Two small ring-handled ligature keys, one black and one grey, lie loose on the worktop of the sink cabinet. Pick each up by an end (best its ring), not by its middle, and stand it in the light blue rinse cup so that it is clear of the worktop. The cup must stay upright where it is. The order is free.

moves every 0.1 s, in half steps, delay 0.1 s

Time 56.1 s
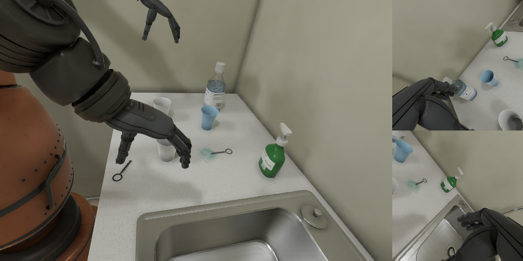C538 R489557303501600500597499523081t513490603i518589604m503590605r489590602e412460273 L476535407500600500402500478081t513510603i518411604m503411605r489410602e381459404

hold
R500498500
Re495506495 L500506500e500508500
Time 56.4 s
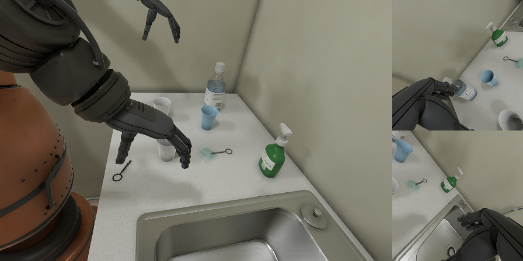C538 R489557303501600500597499523081t513490603i518589604m503590605r489590602e412460273 L476535407500600500402500478081t513510603i518411604m503411605r489410602e381459404

Re490512492 L500514500e500516500
Re486518491 L500522498e500522500
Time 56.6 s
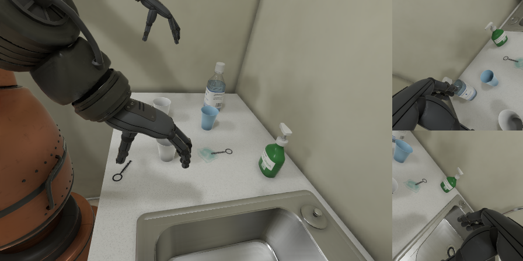C538 R489557303501600500597500523081t513490603i518589604m503590605r489590602e411461272 L476537407500600500402500478081t513510603i518411604m503411605r489410602e381460405

R500498500e481524490 L500526498e500528500
Re479528489 L498530500e498532500
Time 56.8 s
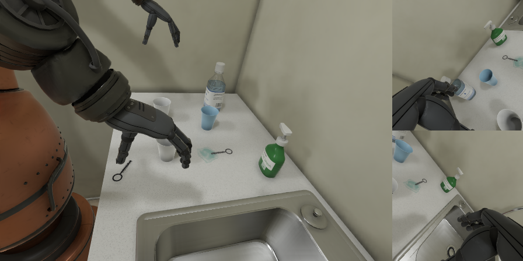C538 R489557303500600500597500523081t513490603i518589604m503590605r489590602e410464271 L476540407500600500402500478081t513510603i518411604m503411605r489410602e381463405

Re476532487 L498534500e498536500
Re477534489 L500538500e500538500
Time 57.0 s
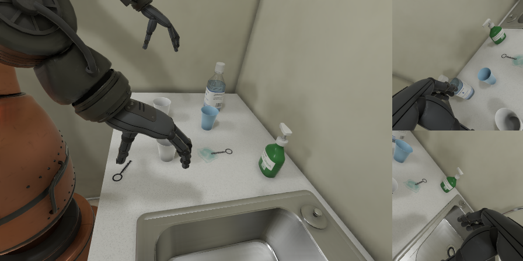C538 R489557303501600500597500523081t513490603i518589604m503590605r489590602e407467270 L476544407500600500402500478081t513510603i518411604m503411605r489410602e381467405

R500498500e477536491 L500540500e500540500
Re478536495 L500538500e500540500
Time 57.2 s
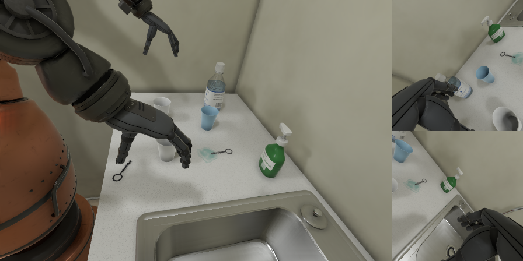C538 R489557303500600500597500523081t513490603i518589604m503590605r489590602e405471269 L476549407500600500402500478081t513510603i518411604m503411605r489410602e381471405

Re479536497 L500538500e500540500
R500500500e483534496 L500536500e500538500
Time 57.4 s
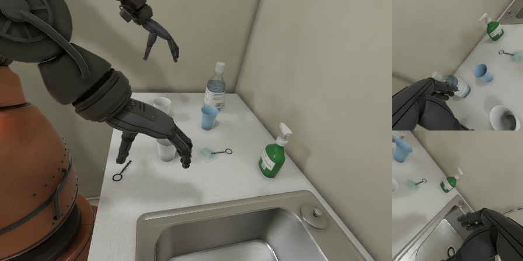C538 R489557303500600500597500523081t513490603i518589604m503590605r489590602e404473269 L476552407500600500402500478081t513510603i518411604m503411605r489410602e381474405

Re485530495 L500532500e500534500
Re487526497 L500528500e500528500
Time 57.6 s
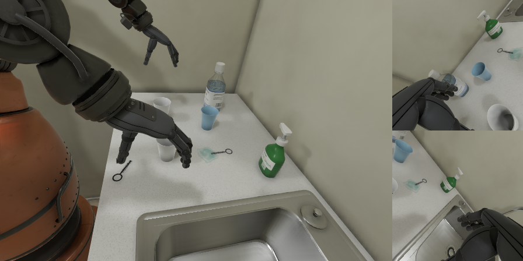C538 R489557303500600500597500523081t513490603i518589604m503590605r489590602e401478268 L476557407500600500402500478081t513510603i518411604m503411605r489410602e381480405

R500500500e489522498 L498522500e500522500
Re494516499 L498516500e500516500
